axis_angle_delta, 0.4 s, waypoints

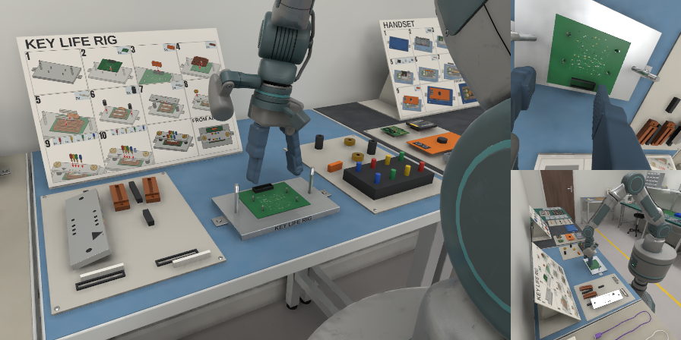R 556 112 46, -6 17 -98, -36 92 18, 78. Base. Camera -105 198 396, 88 -11 -45, -12 -99 2

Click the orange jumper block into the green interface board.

position: 4.0 -8.1 1.6; rotation: -0.20 -0.03 0.98 5.2; gripper: 3.8
base: 0.0 0.0 0.0
